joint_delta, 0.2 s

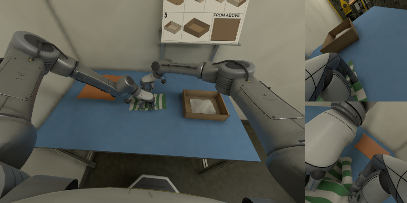R joints 80 21 -84 67 112 -44 -42, 686 95 848, 0 2 -100, -1 100 2, 0, tips 16 37 134, 21 50 134, 5 48 134, -11 52 131. L joints 86 47 -124 96 -11 11 87, 571 73 816, 0 -2 -100, -16 99 -2, 37, tips 12 -8 134, 16 -76 135, 7 -47 80, -11 -43 71. Torso joints 719. Base. Head 5 50. Camera 133 8 1413, 64 5 -77, 9 -100 0

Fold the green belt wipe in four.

R500500500499500499499500t502521492i500489496m500496498r500501500 L495498505497501500497496t500497500i500505500m500500500r500501500 B500500500
